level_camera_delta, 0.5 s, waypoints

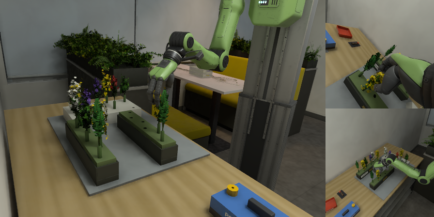R 4 242 762, -8 100 -4, -59 -7 -81, 29, tips 14 25 124, 24 69 125, 6 69 124, -10 42 56. Base. Camera 439, 2 33 94, 100 -6 0

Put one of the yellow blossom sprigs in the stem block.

R500475499500500500517t501491500i500508500m500508501r500498507 B500500500
